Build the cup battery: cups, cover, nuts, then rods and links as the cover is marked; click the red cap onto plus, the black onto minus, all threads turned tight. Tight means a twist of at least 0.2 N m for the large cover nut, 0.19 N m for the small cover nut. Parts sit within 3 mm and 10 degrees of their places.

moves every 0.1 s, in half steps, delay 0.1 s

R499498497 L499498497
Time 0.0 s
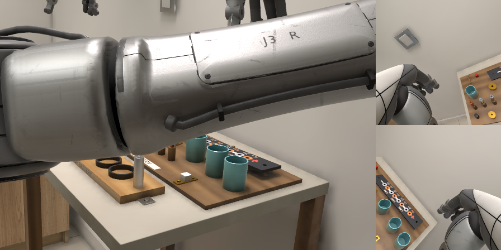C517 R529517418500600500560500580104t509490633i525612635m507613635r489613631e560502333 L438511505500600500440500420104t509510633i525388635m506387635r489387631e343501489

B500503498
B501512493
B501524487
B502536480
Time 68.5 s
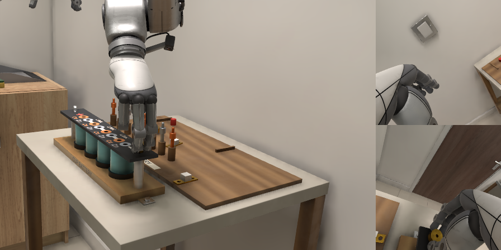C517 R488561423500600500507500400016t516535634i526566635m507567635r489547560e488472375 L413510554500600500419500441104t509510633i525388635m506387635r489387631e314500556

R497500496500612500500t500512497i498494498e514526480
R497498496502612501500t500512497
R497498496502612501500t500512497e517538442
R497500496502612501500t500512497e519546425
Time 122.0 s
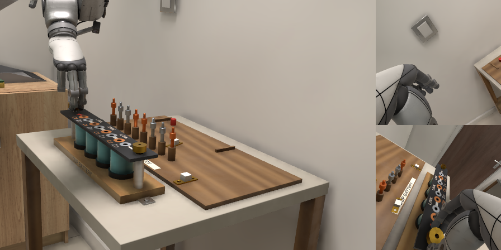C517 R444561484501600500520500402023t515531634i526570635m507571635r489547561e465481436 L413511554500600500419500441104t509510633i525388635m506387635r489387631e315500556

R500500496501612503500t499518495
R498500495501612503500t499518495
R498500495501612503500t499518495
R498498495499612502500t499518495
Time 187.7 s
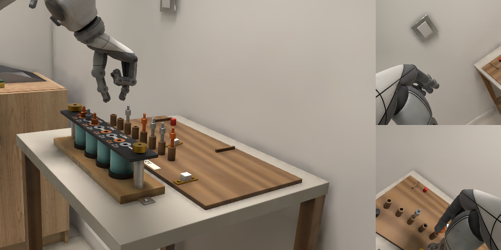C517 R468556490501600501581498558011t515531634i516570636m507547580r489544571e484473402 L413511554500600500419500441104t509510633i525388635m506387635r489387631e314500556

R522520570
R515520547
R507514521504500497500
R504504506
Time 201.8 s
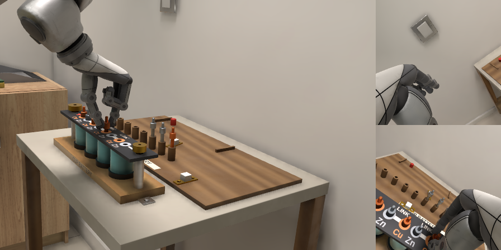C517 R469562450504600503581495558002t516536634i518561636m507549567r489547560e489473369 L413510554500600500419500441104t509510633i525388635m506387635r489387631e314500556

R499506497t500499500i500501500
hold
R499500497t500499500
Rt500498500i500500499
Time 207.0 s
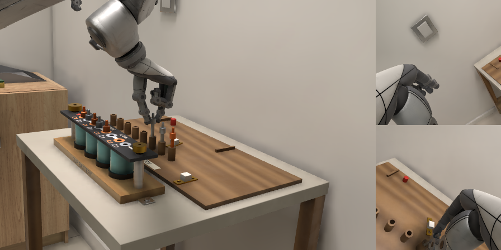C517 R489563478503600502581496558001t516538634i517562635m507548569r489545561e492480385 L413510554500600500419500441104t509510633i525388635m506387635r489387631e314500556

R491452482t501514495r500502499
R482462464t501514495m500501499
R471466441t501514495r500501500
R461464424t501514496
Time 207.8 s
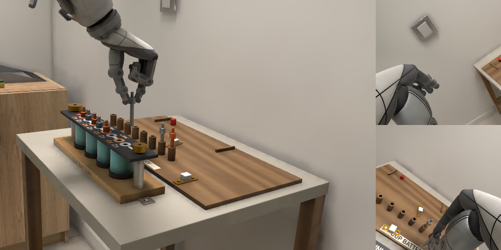C517 R477548455504600503581495558002t516538634i517562635m507549568r489547560e486470362 L413510554500600500419500441104t509510633i525388635m506387635r489387631e314500556

R467480435t501514495
R476486453t501514495
R488492474t501514496
Rt501514496
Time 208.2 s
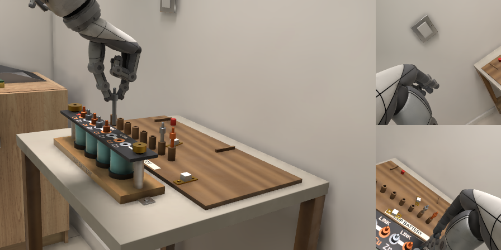C517 R472545445503600503581496558002t516538634i517562635m507549568r489547560e484470353 L413510554500600500419500441104t509510633i525388635m506387635r489387631e314500556

Rt501514496
Rt501514495
R499502497t501514495
R497512496501500503500t501514495
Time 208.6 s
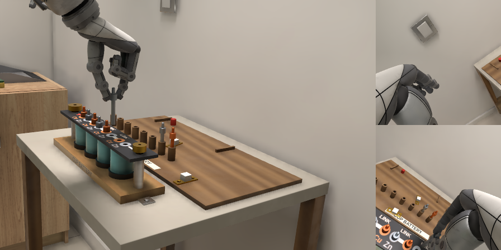C517 R472545445503600502581496558002t516538634i517563635m507549568r489547560e484470353 L413510554500600500419500441104t509510633i525388635m506387635r489387631e314500556

R497524496500500504500t501514495
R498528495t501514495
R500522496t501514496
R499512497t501514496
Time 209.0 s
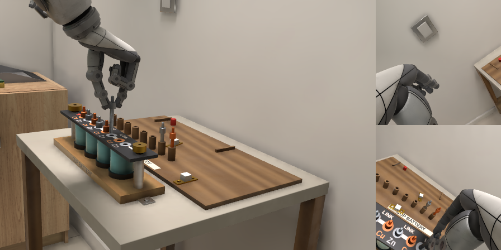C517 R472550444501600502581498558002t516538634i517563635m507549568r489547560e486472354 L413510554500600500419500441104t509510633i525388635m506387635r489387631e314500556

Rt501514496
Rt501514495
Rt501514495
R499500497t501514495
R499514497t501514495
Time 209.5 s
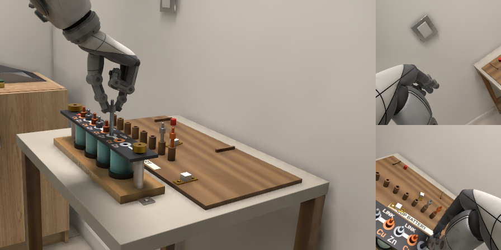C517 R472551444501600502582498558002t516538634i517563635m507549568r489547560e486472354 L413510554500600500419500441104t509510633i525388635m506387635r489387631e314500556

R499532497t501514495e508508515
R499544497t501514496e512512521
R498544499t501514496e514514522
R499536497t501514496e514514518
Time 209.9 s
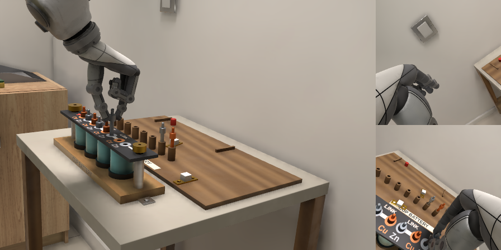C517 R472558444501600502581498558002t516538634i517562635m507549568r489547560e488474358 L413510554500600500419500441104t509510633i525388635m506387635r489387631e315500556

R499524497t501511497i502490497
R499512497t500504499i500496499
Rt500499500i500500499
Ri500500499
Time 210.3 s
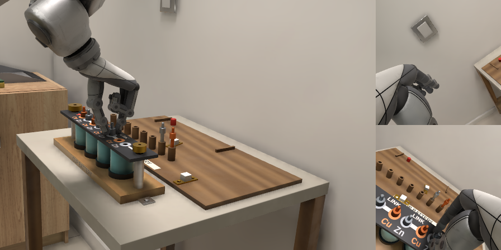C517 R472562445501600502582498558003t516537634i517564636m507549568r489547560e489475360 L413510554500600500419500441104t509510633i525388635m506387635r489387631e314500556

Rt500499500i500500499
Rt500499500i500501500
Rt500496500i500502500
Rt499495499i499504500
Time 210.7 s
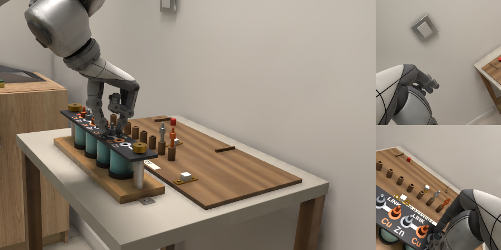C517 R472562445501600502582498558005t516536634i517565635m507549568r489547560e489475360 L413510554500600500419500441104t509510633i525388635m506387635r489387631e314500556

Rt499495500i499503500
R499496497t500498500m500500501r500499501
R499482497m500499505r500498505
R500468500t500501500m500500505r500499506
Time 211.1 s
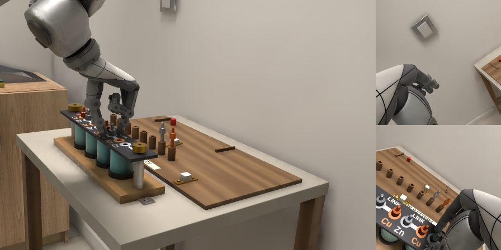C517 R472562444501600502582498558011t515531634i516569635m507549568r489546561e489475359 L413510554500600500419500441104t509510633i525388635m506387635r489387631e314500556

R509462504m500500505r500499506
R525466512m500501504r500499505
R549474523m500500502r500499504
R569482536501500498500t500499500i500501500m499498505r500499503e505508503
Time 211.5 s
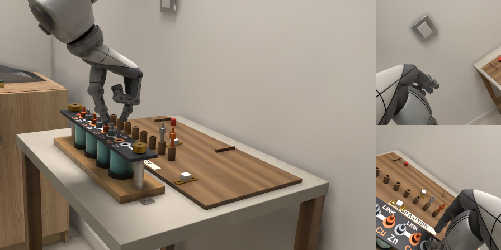C517 R475555447501600502581498558010t516532634i516569635m507549575r489544569e488474356 L413510554500600500419500441104t509510633i525388635m506387635r489387631e314500556

R581492544e510512516
R583502544m500499504e514516522
R576514541
R566522534
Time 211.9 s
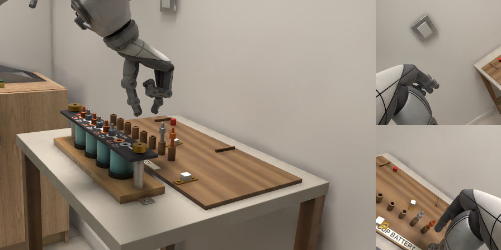C517 R492554456501600502582498558011t515531634i516570635m507546579r489543571e490477360 L413510554500600500419500441104t509510633i525388635m506387635r489387631e314500556

R547526523502500496500
R527526513
R511516505
hold
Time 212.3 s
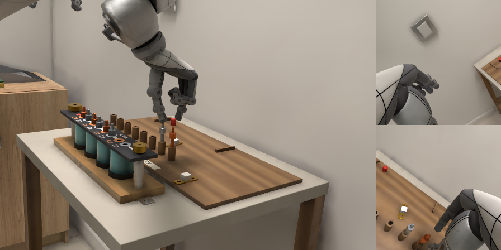C517 R500560460503600502581497558011t515531634i516570635m507547580r489543571e492480363 L413510554500600500419500441104t509510633i525388635m506387635r489387631e314500556

R499500497
hold
hold
hold
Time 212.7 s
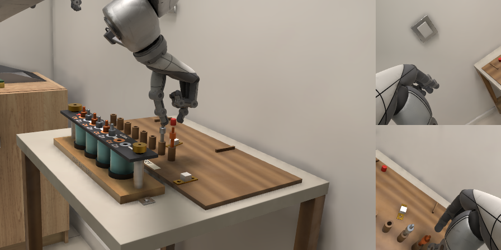C517 R501560460503600502581496558011t515531634i516570635m507547580r489543571e492480363 L413510554500600500419500441104t509510633i525388635m506387635r489387631e314500556

R500514504
R502528510
R503538508
R501534503500500500500
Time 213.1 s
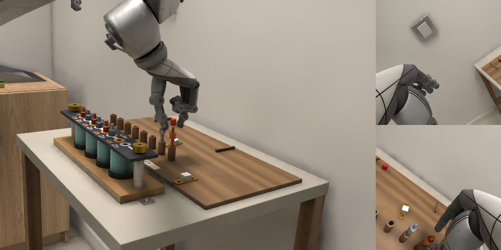C517 R501565462503600502581497558011t515531634i516570635m507547580r489543571e494483366 L413510554500600500419500441104t509510633i525388635m506387635r489387631e314500556

R499522497
hold
hold
Rt500501500i500499500
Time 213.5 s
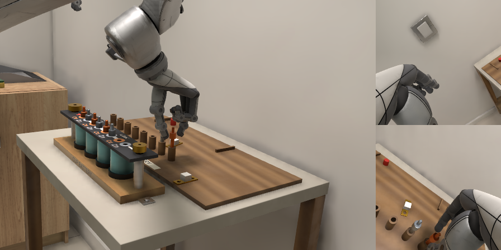C517 R501568462503600502581497558011t515531634i516570635m507547580r489543571e494484367 L413510554500600500419500441104t509510633i525388635m506387635r489387631e314500556

Rt500504500i500496500
hold
Rt500503500i500496500
Rt500503500i500496500
Rt500503500i500496500
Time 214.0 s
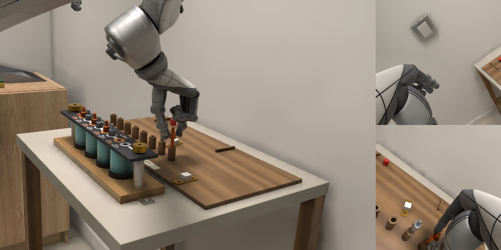C517 R501568462503600502581497558005t516535634i517566635m507547580r489543571e494484367 L413510554500600500419500441104t509510633i525388635m506387635r489387631e314500556

Rt501503500i501495500
Rt500501499i501497499
R499500497t500507498i501492497m500500498r500500498
Rt501513496i502488495m500500496r500500497
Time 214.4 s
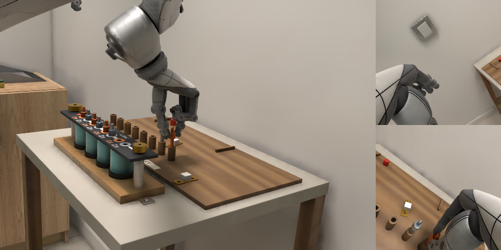C517 R501568462503600502581497558003t516536634i517563635m507547580r489543571e494484367 L413510554500600500419500441104t509510633i525388635m506387635r489387631e314500556

Rt501514496i502488496r500500497
Rt501514496m500500497r500500497
Rt501514496m500500497r500500497
Rt501513496m500500497r500500497
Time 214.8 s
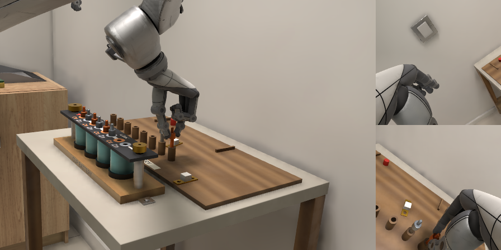C517 R501568462503600502581497558001t516537634i518563635m507547575r489543567e494484367 L413510554500600500419500441104t509510633i525388635m506387635r489387631e314500556

Rt501512496i502487495m500500497r500501497
R499496497t501512496m500500497r500501497
R498486499t501512496m500500497r500501497
R498472499t501513496m500500497e494486499
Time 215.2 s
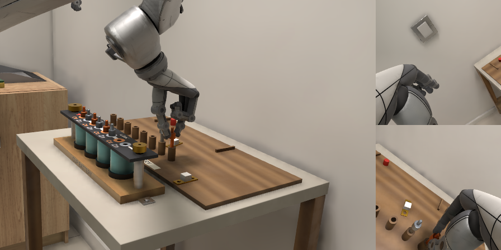C517 R501568462503600502581497558001t516537634i518562635m507547571r489544563e494484367 L413510554500600500419500441104t509510633i525388635m506387635r489387631e314500556

R499458497e490480493
R496448494t501513496m500501498r500502499e488478488
R487452485
R475460474
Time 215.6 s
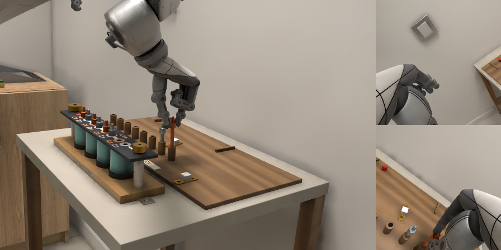C517 R501559462503600502581496558002t516537634i518562635m507548568r489546561e492479363 L413510554500600500419500441104t509510633i525388635m506387635r489387631e314500556

R459466460
R446466445
R437466437
R435466433e475480446
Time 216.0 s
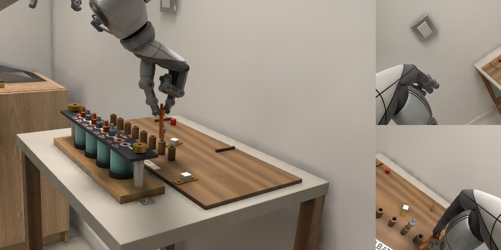C517 R492552453503600502581496558002t516537634i518562635m507548568r489547561e488476354 L413510554500600500419500441104t509510633i525388635m506387635r489387631e314500556

R437468437e475482450
R441474443e477486456
R455480456
R467486466
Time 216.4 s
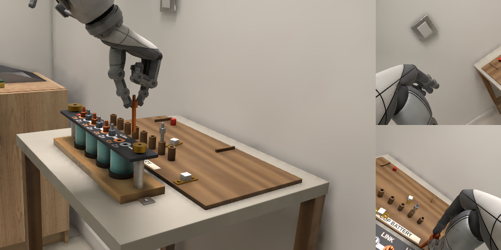C517 R480546441503600503581496558002t516537634i518562635m507548568r489547561e483473344 L413510554500600500419500441104t509510633i525388635m506387635r489387631e314500556

R483492481
hold
hold
R500498500499500502500
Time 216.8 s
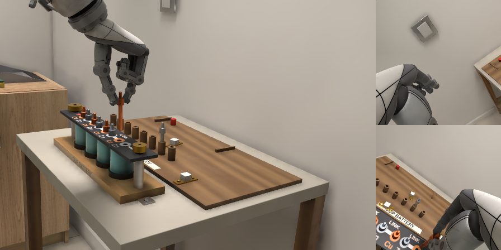C517 R477545438503600502581496558002t516537634i518562635m507548568r489547561e483473342 L413510554500600500419500441104t509510633i525388635m506387635r489387631e315500556

hold
hold
R497512496
R497526496499500502500
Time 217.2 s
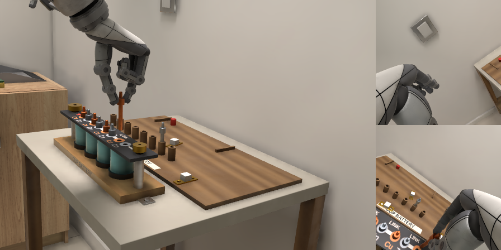C517 R477545438502600502581497558002t516537634i518562635m507548568r489547561e483473342 L413510554500600500419500441104t509510633i525388635m506387635r489387631e315500556

R497528496t502514496i501488496
R499522497
hold
R497504496502500501500
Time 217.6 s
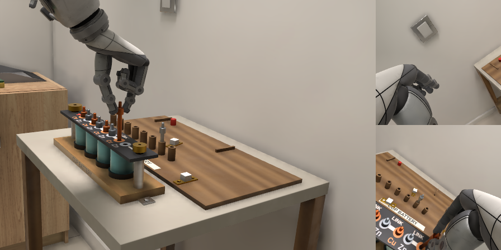C517 R477551438501600501581498558001t516538634i517563635m507548568r489547561e484474344 L413510554500600500419500441104t509510633i525388635m506387635r489387631e315500556

hold
R499498497
hold
R499500497
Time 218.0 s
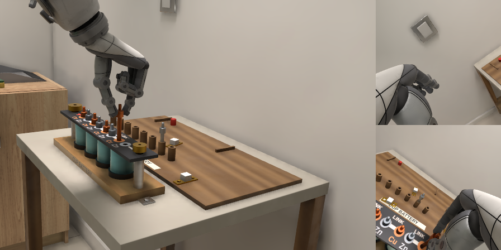C517 R477551438501600502581498558001t517538634i517563635m507548568r489547561e484475343 L413510554500600500419500441104t509510633i525388635m506387635r489387631e314500556

R499516497
R499532497
R498542499
R498542499e513508524
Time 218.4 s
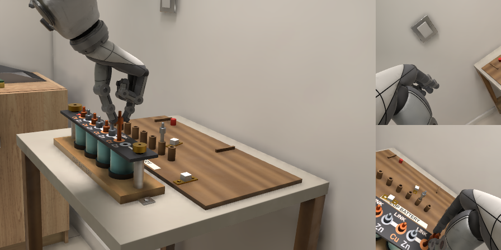C517 R477556438501600502581498558001t517538634i517563635m507548568r489547561e486476346 L413510554500600500419500441104t509510633i525388635m506387635r489387631e314500556

R498536499
R499526497t502509497i502490497
R499514497t501503499i501497499
R499504497t500499500i500501500
